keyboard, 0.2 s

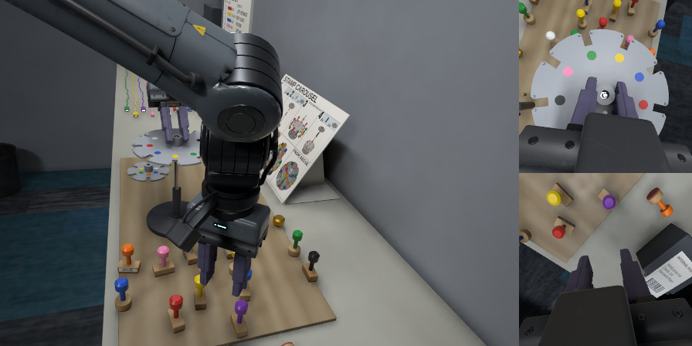R -9 365 357, 0 100 0, 95 0 -32, 38. L -142 306 690, 25 79 -56, -92 0 -40, 23. Base. Camera 537, 5 48 88, 99 -11 0

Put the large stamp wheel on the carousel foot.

L> f22 x23
